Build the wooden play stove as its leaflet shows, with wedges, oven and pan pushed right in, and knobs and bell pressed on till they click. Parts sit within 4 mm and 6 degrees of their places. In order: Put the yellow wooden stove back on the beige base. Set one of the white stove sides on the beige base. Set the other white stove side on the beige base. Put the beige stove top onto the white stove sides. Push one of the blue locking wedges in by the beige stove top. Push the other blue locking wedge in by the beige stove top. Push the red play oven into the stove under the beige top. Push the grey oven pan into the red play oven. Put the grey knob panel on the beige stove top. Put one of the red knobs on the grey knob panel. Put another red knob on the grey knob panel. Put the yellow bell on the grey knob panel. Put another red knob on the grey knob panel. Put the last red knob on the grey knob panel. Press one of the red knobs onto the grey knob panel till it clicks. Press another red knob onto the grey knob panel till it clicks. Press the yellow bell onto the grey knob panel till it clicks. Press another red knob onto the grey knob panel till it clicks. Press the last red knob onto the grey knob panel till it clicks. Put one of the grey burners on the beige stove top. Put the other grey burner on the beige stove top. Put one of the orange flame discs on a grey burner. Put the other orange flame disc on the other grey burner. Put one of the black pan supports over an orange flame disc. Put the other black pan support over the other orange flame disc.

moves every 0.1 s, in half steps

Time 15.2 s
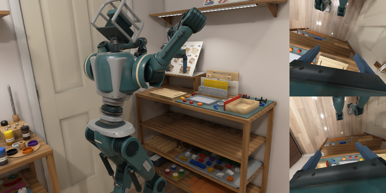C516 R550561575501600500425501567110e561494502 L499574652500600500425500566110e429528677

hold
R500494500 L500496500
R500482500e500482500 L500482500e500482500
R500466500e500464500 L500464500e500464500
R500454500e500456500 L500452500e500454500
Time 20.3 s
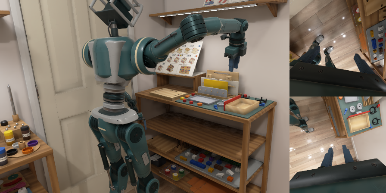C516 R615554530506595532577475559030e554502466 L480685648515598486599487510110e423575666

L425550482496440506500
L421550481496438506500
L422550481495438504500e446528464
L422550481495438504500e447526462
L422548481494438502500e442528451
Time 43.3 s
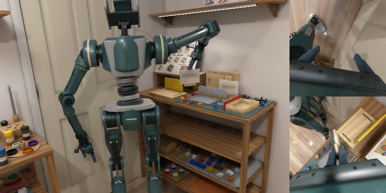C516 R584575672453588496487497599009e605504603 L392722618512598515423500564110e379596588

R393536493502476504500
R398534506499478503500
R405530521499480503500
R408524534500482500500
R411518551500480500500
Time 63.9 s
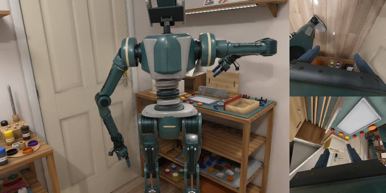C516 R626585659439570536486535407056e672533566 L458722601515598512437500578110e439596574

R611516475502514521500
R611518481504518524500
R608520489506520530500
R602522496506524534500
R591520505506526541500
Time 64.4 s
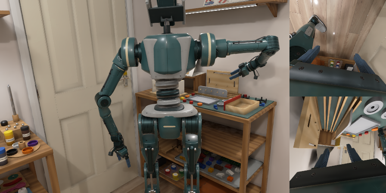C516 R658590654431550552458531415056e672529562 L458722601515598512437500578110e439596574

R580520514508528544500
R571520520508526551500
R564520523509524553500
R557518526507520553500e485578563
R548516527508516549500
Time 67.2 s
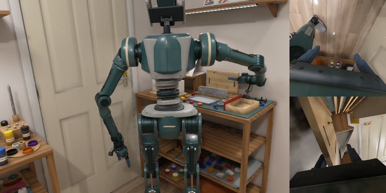C516 R663596677430501572428501430056e666556585 L458722601515598512437500578110e439596574

hold
hold
R500500500500500500460
R500500500498500501460
R500500500498500501460
R500500500500500500460
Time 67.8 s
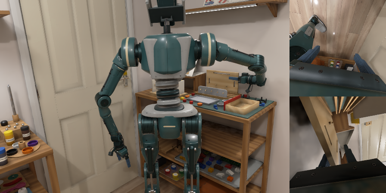C516 R663596677431501572428500431034e666556585 L458722601515598512437500578110e439596574

R499500498500498500461
hold
R497500497
hold
hold
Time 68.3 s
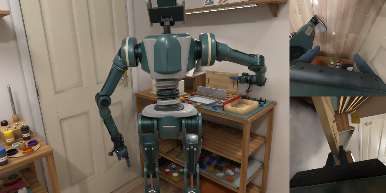C516 R664596677431501573428502431012e666555585 L458722601515598512437500578110e439596574

hold
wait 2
R497484497492496497500
R497468497485496491500
R496452495480496484500
R496446495480496483500
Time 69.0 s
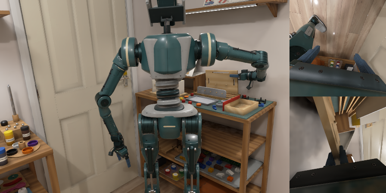C516 R663592677432512572427502431011e669548580 L458722601515598512437500578110e439596574

R496438495480496484500
R495434498482496488500
R493434499489496494500
R493438499496496500500
R495458498
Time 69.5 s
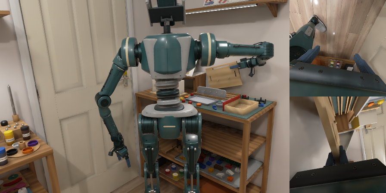C516 R663578677435530570427502431012e672537573 L458722601515598512437500578110e439596574

hold
hold
hold
R487486490495504513500
R474476479489508526500
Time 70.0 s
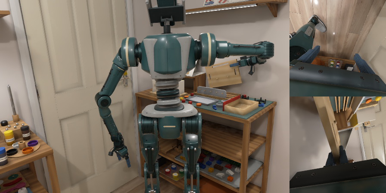C516 R663574677433529569428500430012e672537572 L458722601515598512437500578110e439596574

R459470465482512540500
R450468458478516551500
R445466456475514554500
R442466455476512556500
R437472459476508556500
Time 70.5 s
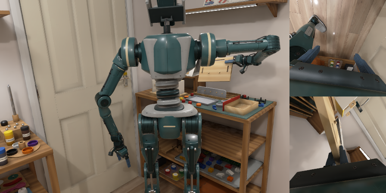C516 R649566666434514574430452447012e671527558 L458722601515598512437500578110e439596574

R427476461476506556500
R418486470478504551500
R410496477480502545500e498502486
R398508489483500537500
R392518500487500531500
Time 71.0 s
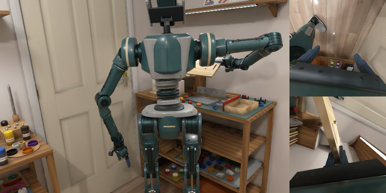C516 R626564659436501577455418464012e670525553 L458722601515598512437500578110e439596574

R389528514486498528500
R393530530486498523500
R397532543485498521500
R400534555486498523500
R409532568486498523500
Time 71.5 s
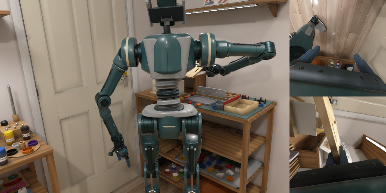C516 R598573668436499577474406477012e672539572 L458722601515598512437500578110e439596574

R415532577483498522500
R420530584481498523500e462568605
R424530588483498522500
R427530589483500522500
R435532582485500521500
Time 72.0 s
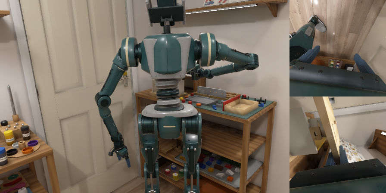C516 R576582690436501577492401494012e661557598 L458722601515598512437500578110e439596574

R452534557489500515500
R473532533495500509500
R491520515
hold
R501496502502502504500
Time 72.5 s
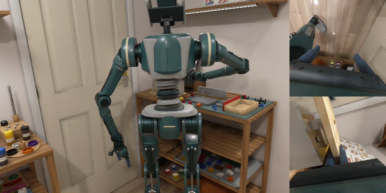C516 R569589698435502576497400500012e654563606 L458722601515598512437500578110e439596574

hold
R498496501502500506500
hold
R500496500
hold
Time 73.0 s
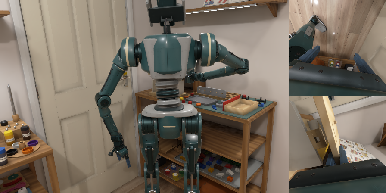C516 R569589699436501577499400500012e654563607 L458722601515598512437500578110e439596574

R500502500
R501506502
R501510502501502502500
R499508503
R498508501
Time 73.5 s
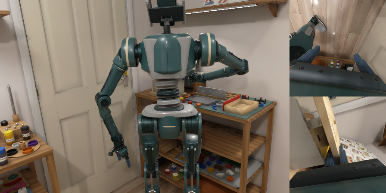C516 R569592699436501577498400500012e653564607 L458722601515598512437500578110e439596574

R498508501
R500510500
R499510498e498498505
R499510498
R500508500
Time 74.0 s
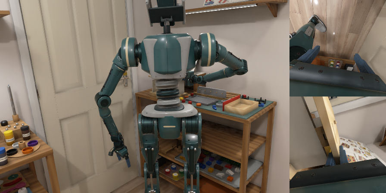C516 R569595699436501577499400500012e652564608 L458722601515598512437500578110e439597574

R500508500498500501500
R498506501497500499500
R497504499497500499500
R497502499497500499500
R499500498497500499500
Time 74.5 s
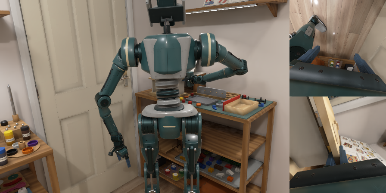C516 R569597699437506577495400504012e652565608 L458722601515598512437500578110e439597574

R500500500
hold
hold
R499498498500500500510
R499498498500500500506
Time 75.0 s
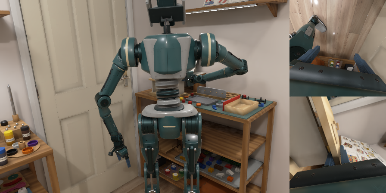C516 R569597699437507577494400504016e652564608 L458722601515598512437500578110e439596574

hold
hold
hold
R509504490
R519504477
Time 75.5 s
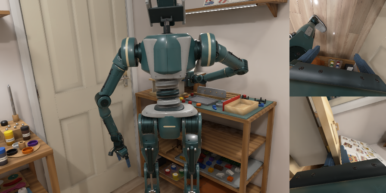C516 R570597699436507577494400504018e653564607 L458722601515598512437500578110e439597574

R524502470
R524498470
R520504476503500503500
R515512483504500505500
R511518489504500505500
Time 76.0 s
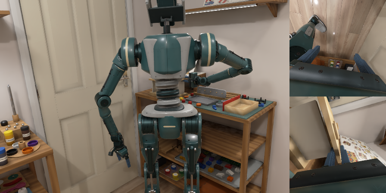C516 R575597693436502577497400501017e657563602 L458722601515598512437500578110e439596574

R512524486504500505500
R512526486
R505504496
hold
hold
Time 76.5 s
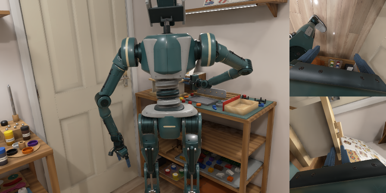C516 R576601691436501577499400500018e657564601 L458722601515598512437500578110e439597574

hold
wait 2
R516500480501500497513
R536500461504500494500
R555500444512500477500
R566498440520498459500
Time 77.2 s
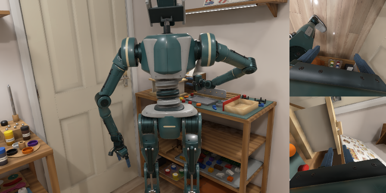C516 R583601683437502577491401496031e661560595 L458722601515598512437500578110e439597574

R567498443524496449500
R564498451528492443500
R560500457529490440500
R555498461529490440500
R552498463529488440500
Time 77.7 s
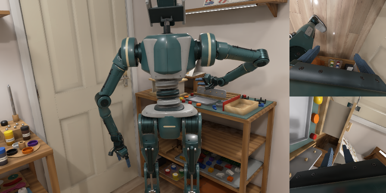C516 R600600670436517575444422470031e670547579 L458722601515598512437500578110e439596574

R554498464529484440500
R554502464529482440500
R554502462529482440500
R554502462527480441500
R555504461525478442500
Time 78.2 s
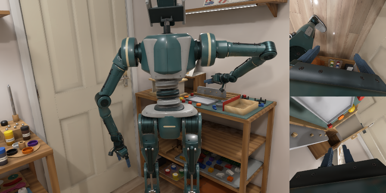C516 R615600660438533571422474444031e672536567 L458722601515598512437500578110e439596574

R557506461525474442500
R556508459525472442500
R556510459524470444500
R556510459524468444500
R558512458524466444500
